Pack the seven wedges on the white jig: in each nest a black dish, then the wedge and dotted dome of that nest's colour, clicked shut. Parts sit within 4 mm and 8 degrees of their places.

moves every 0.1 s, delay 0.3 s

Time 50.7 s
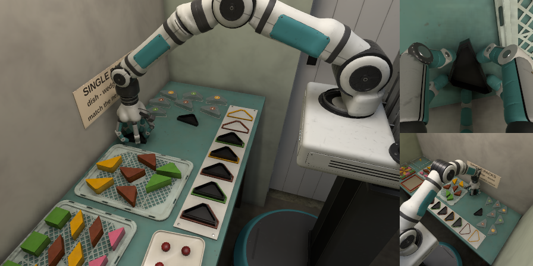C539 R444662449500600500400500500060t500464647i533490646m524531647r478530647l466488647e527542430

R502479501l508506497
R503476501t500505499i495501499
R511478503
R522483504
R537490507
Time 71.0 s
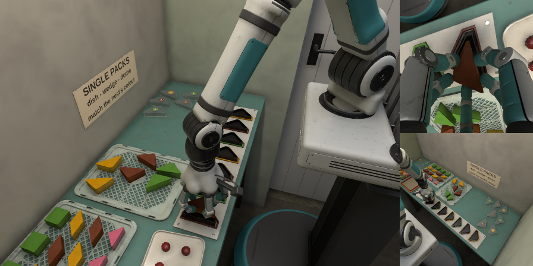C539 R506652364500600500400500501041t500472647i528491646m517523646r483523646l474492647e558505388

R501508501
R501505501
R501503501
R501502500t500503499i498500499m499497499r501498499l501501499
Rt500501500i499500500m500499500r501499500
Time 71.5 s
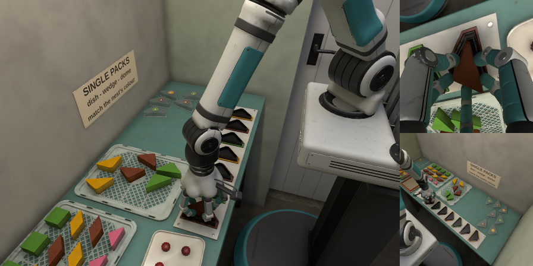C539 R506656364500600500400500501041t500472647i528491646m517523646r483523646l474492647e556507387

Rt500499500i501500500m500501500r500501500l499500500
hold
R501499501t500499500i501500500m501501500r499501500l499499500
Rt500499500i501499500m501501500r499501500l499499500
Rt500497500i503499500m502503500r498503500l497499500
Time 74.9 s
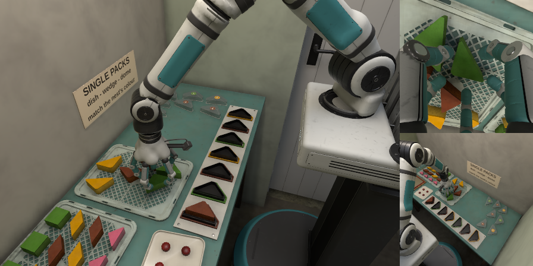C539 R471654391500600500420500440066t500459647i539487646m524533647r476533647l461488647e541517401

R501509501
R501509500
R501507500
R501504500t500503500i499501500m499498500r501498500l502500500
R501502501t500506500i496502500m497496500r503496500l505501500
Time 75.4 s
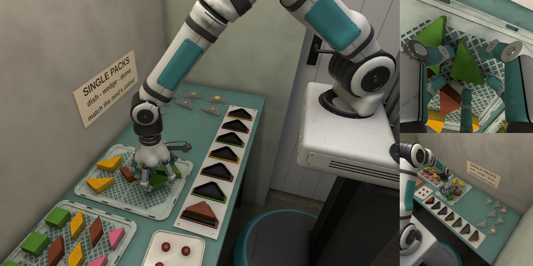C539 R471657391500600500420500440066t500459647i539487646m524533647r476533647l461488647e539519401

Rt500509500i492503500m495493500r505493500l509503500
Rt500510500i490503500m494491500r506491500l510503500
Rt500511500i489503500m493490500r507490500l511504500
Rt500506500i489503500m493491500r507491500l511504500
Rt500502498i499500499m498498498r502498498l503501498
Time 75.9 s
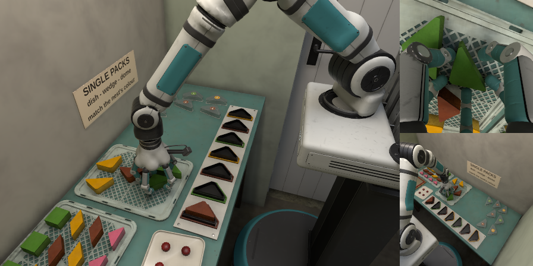C539 R471659391500600500420500440057t500464647i535489646m522530647r478530647l465489647e538520401

R502499500t500504497i500500498m496496496r503496496l504502496
R502499500i500500498l503502496
R501493501r503497498l503502498
R501487501t500503499
R502480501
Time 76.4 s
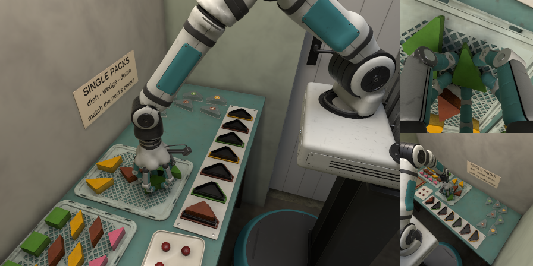C539 R471659391500600500420500440044t500471646i527491646m519524647r482524646l472490646e538520401

R504476500500501500500l502502500
R511478499500505500500
R521484497500510500500
R537491495500516500500
R551496493500522500500
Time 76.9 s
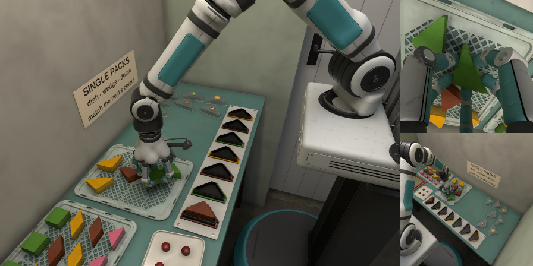C539 R472652391500600500419500441044t500471646i527491645m519524646r483524646l473490646e542515401

R560500492500525500500
R562502492500526500500
R555503493500524500500
R544504494499520499500
R528503497499513499500
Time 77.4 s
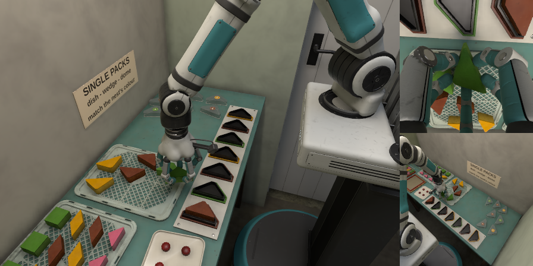C539 R496648387500600500403500475044t500471646i527491645m518524646r483524646l473491646e558502399

R515502499500507500500
R506501500500503500500
hold
hold
hold
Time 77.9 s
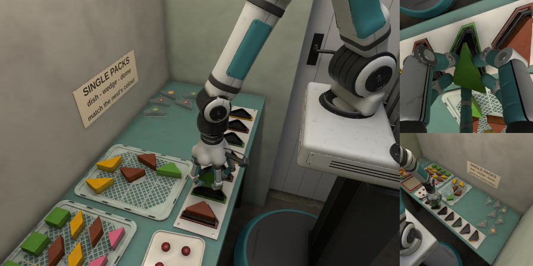C539 R513650385499600500400499501043t500471646i527491645m518524646r483524646l473491646e563499399

R502503500500504500500
R503507500500508500500
R502510500500507500500
R501511500500504500500
R501510500500502500500
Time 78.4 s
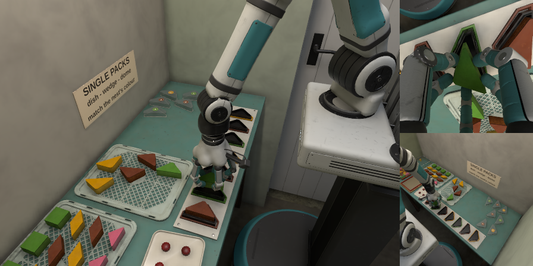C539 R513651384500600500400500506043t500471646i527491645m518524646r483524646l473491646e562500398

R501508501
R501505501
R501503501t500502499m497497499r502498499l501501499
Rt500501500m499499500r501499500l500501500
Rt500499500i501500500m500501500r500501500l499500500
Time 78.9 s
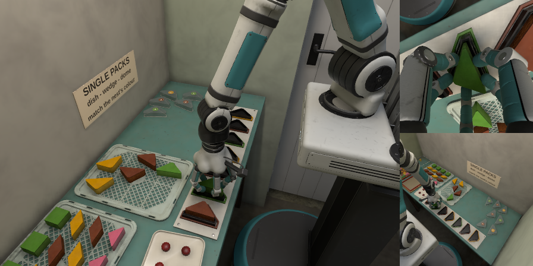C539 R513657384500600500401500511043t500471646i527491645m518524646r483524646l473491646e557503397

Rm500501500
Rt500499500i502499500m501501500r499501500l499500500
Rt500499500r499501500l498499500
Rt500497500i503499500m502502500r498503500l497499500
Rt500494500i506498501m503505500r497505500l494498500
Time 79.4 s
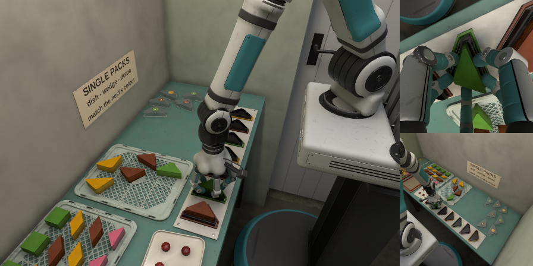C539 R513657384500600500401500511046t500470646i527491645m519525646r482525646l472491646e557503397

hold
Rt500496500m501503500l496499500
Ri503499500
Ri502500500l498500500
hold
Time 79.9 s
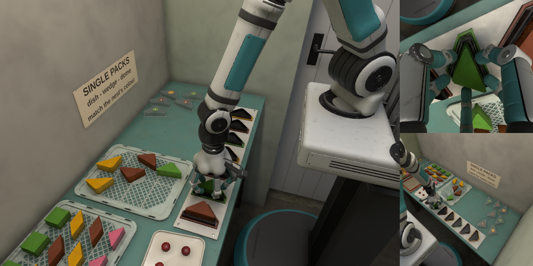C539 R513657384500600500401500511057t500464647i533489646m522530647r479529646l467489646e557503397

hold
R502498500
R502494500
R501490501
R500485501
R499483501t500499500i501499500r499501500
R492484502500502500500
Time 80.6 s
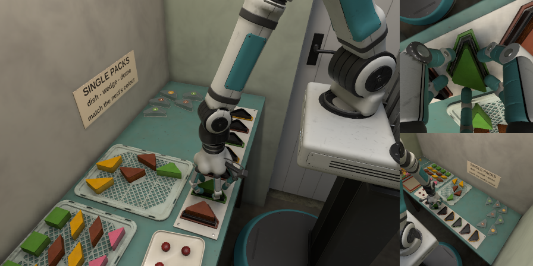C539 R514656384500600500401500511058t500463647i535489646m522530647r479530646l464489646e558503397

R482488505500503500500
R467493509500505500500
R454497511500506500500
R446500513500507500500
R443500514500508501500
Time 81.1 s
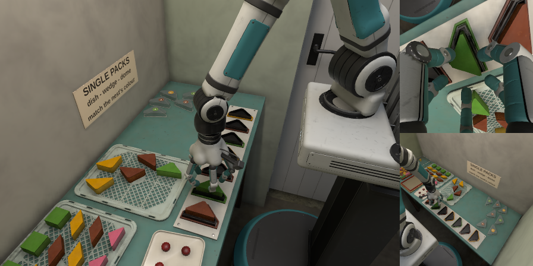C539 R508649386500600500401500514060t500462647i536488646m522530647r478531646l464489646e560501399

R443499514500508501500
R443499514500508501500
R443501514500508500500
R445504514500507501500
R452508512500506501500
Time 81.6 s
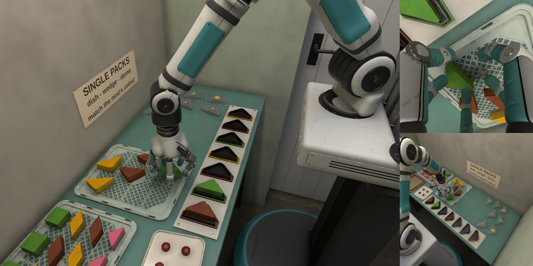C539 R477649393500600500404500528060t500462647i536488646m522530647r478531646l464489646e545513403

R462509510500506501500
R476508506
R489505503500502501500
R497502501
R500500501
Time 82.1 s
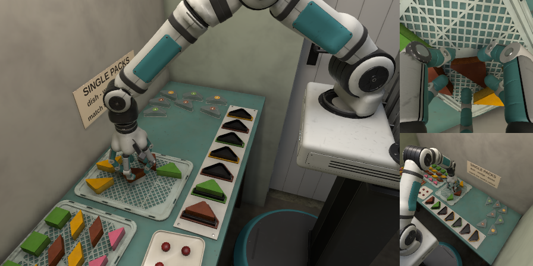C539 R452652399501600500408501540060t500462647i536488646m522530647r478531646l464489646e532528405

hold
hold
R501502500
R500506501
R500509501500501500500
R501509501
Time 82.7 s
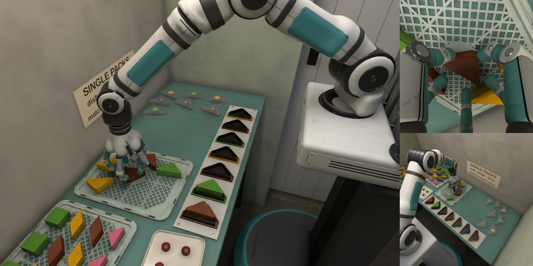C539 R450654399500600500409500541060t500462647i536488646m522530647r478531646l464489646e531529405

R502507500
R502504500t500502500i499500500m499499500r501499500l501500500
Rt500505500i496502500m497496500r503496500l504501500
Rt500508500i493503500m495493500r505493500l508502500
R501499501t500510500i490503500m494491500r506491500l510503500
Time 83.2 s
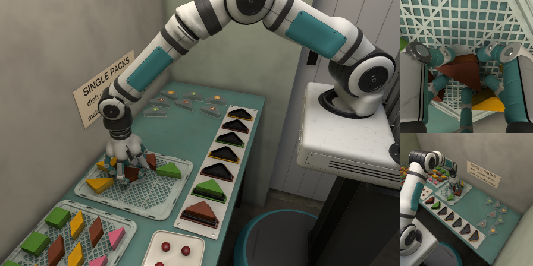C539 R449659399500600500409500541060t500462647i536488646m522530647r478531646l464489646e529532405

Rt500511500i489503500m493491500r507491500l511504500
Rt500501500i493502500m500499500r501498500l501501500
Rt500503498i497501498m497496497r503497498l504501498
Rl504501497
R501499501r503496497
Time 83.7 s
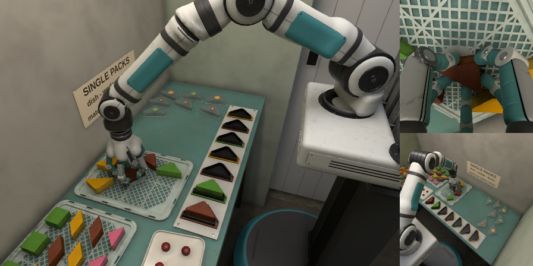C539 R449659399500600500409500541043t500471647i529490647m517524648r482524647l472491647e529532405

R501493500
R501486500
R502478500r502497499
R503474501500498500500m497497499r502498499l503500499
R507476501500491500500
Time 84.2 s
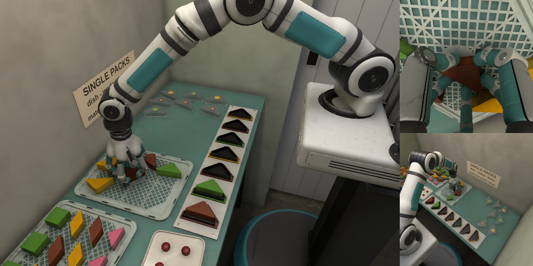C539 R449657399500600500409500542042t500471647i528491646m517523646r483523646l472491646e530531405

R514483502500482500500
R525490503500470500500
R533496503500461500500
R538498503500456500500
R541499504500453500500
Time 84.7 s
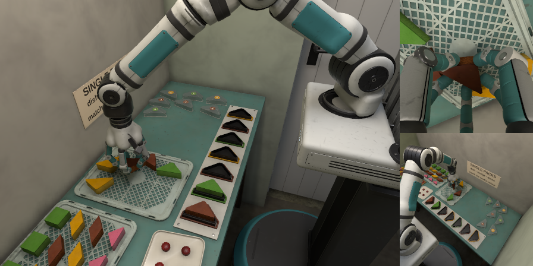C539 R453647400500600500403500523042t500471647i528491646m517523647r483524646l472491646e536522406

R542499504500453500500
R542499504500453500500
R542499504500452499500
R542499504500452499500
R541499504500453500500
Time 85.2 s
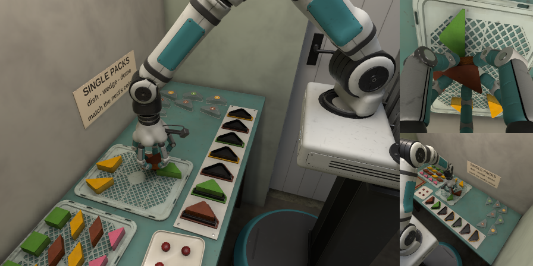C539 R472647401499600500413499450042t500471647i528491646m517523647r483523646l472491646e545512406

R541499504500453500500
R542499504500453500500
R542499504500453500500i499501500m496497498r501497499l503501499
R541501504501453499500
R540502504501453499500
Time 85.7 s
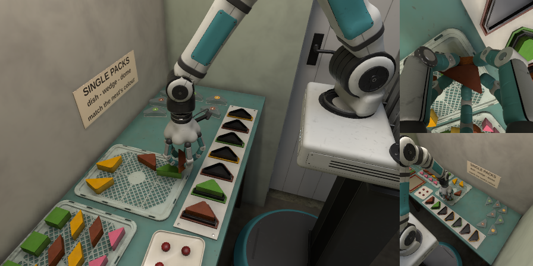C539 R494647403500600500484500401042t500471647i528491646m517523647r483523646l473491646e556503407

R535504503500458500500
R528505503499465500500
R518505503500477499500
R510504502500488500500
R504502500500495500500
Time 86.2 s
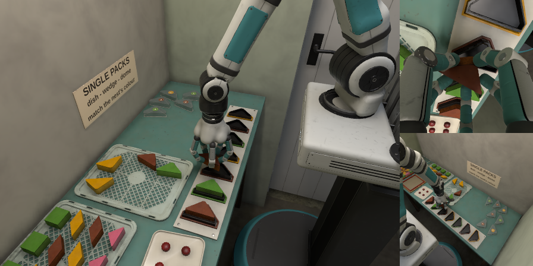C539 R516648405500600500568500427042t500471647i527491646m516523646r483523646l473491646e567497408

hold
R501499501
Rm498497499r502498499l503502499
hold
hold
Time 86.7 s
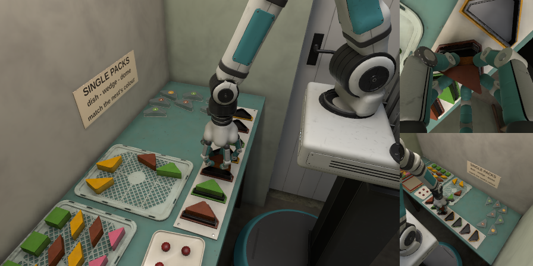C539 R520650405500600500580500440042t500471647i527491646m516523646r483523646l473491646e566497408

R500503501500498500500
R500507502500497500500
R500511502
R501512501500499501500
R501510501
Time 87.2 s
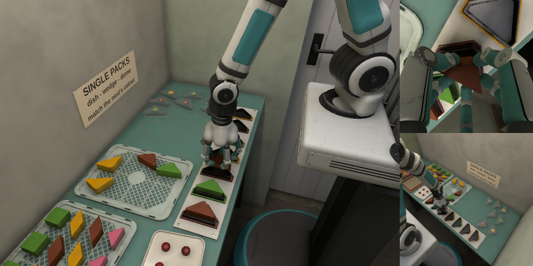C539 R520651405500600500581500441042t500471647i527491646m517523646r483523646l473491646e565498408

R502507501
R501505501
R501503500i499500500m498498499l502500500
Rt500501500i499500500m499499500r500499500l501500500
Rt500499500i501500500m500501500r500501500l499500500
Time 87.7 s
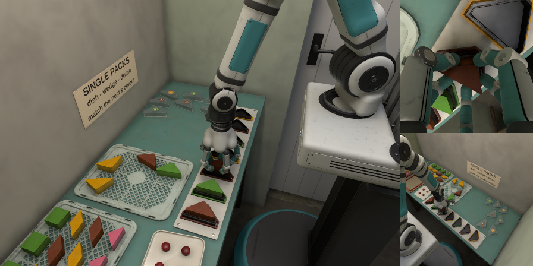C539 R520656406500600500582500442042t500471647i527491646m517523646r483523646l473491646e560500408

hold
Rt500499500i502500500m501501500r499501500
Rt500499500m501501500r499501500l499499500
Rt500497500i503499500m502503500r498503500l497499500
Rt500493500i506498500m504505500r496505500l494498500
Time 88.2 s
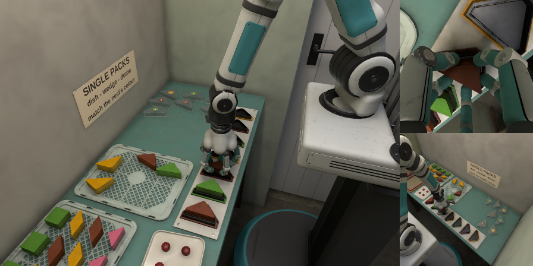C539 R520657406500600500582500442044t500470647i528491646m517524647r482524646l472491646e559501408

Ri506498500r497505500l494498500
hold
Rm501502500
hold
hold
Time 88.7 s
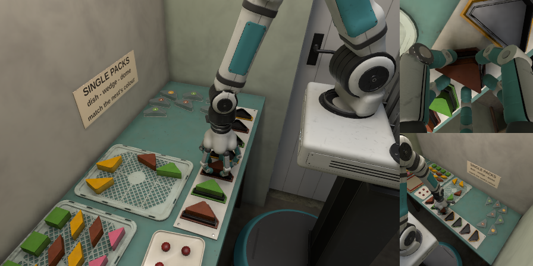C539 R520657406500600500582500442057t500463647i534490646m521529647r479529646l466489646e559501408

hold
R501498501
R501494501
R502490501
R501486500
R499483500t500499500i501499500m501501500r499501500l499499500
R491484499500501500500
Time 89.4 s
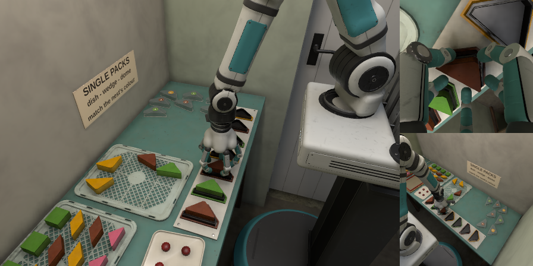C539 R520655406500600500582501442059t500463647i535489646m522530647r478530646l465489646e561499408

R481488497500502500500
R466493494500503500500
R453497491500504500500
R444500489499504500500
R441500489499504500500
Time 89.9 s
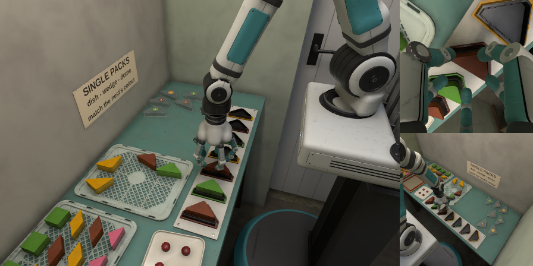C539 R511648404500600500580501440061t500462647i536488646m522531647r477531646l464488646e563498408

R440499489500504500500
R441499489500504501500
R441499489500505501500
R440498489500505501500
R440498489500504501500
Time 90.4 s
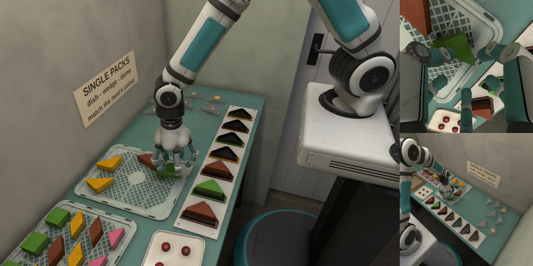C539 R482649398501600500576500435061t500462647i536488646m522531647r477531646l464488647e550507405

R441499489500504501500
R444501489500504501500
R447503490499504501500
R452506492499504501500
R457508493500504501500
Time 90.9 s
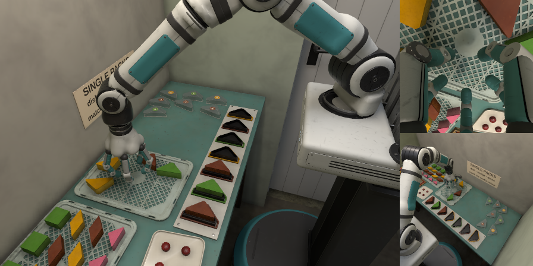C539 R450649392501600501570500429061t500462647i536488646m522531647r477531646l464488647e534525402

R470508495
R484506497500501502500
hold
R500499500
hold
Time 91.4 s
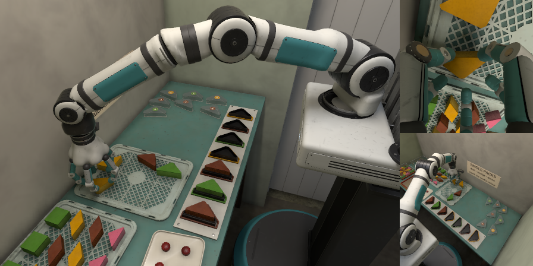C539 R427654388501600500566500425061t500462647i536488646m522531647r477531646l464488647e521553400

hold
R501502501500501500500
R501506502
R501508502500501500500
R501508501
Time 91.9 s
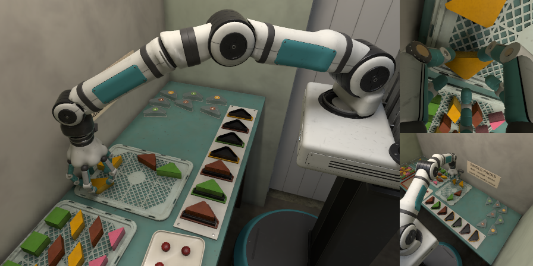C539 R427654388500600500566500424061t500462647i536488646m522531647r477531646l464488647e521553400

R501507500
R501504500t500502500i499500500m499498500r501499500l501501500
R502501501t500506500i496501500m497495500r503496500l505502500
R502500501t500509500i492503500m495493500r505493500l508503500
Rt500511500i490503500m493491500r506491500l510503500
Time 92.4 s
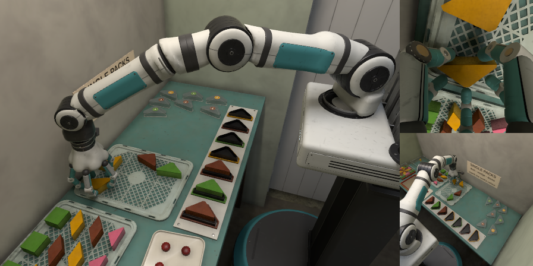C539 R427659388500600500565500424061t500462647i536488646m522531647r477531646l464488647e520556400

Rt500511500i489504500m493490500r507491500l511503500
Rt500501500i494502500m498498500r501499500l505501500
Rt500503498i497501498m497496497r503496498l504501498
Rt500504497i497501497m496495496r503495497l505501497
R501498500
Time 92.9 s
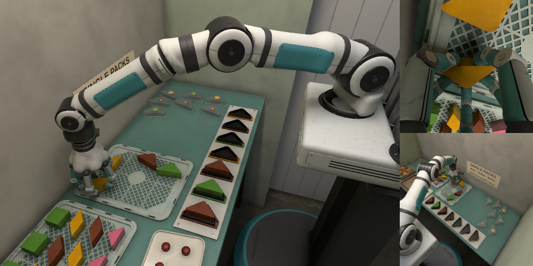C539 R427659388500600500565500424043t500472648i528491648m517524648r482525648l472491648e521556400

R501492500m497495498r503496498
R502485501
R502478501
R503474501500502500500
R510477504500510500500
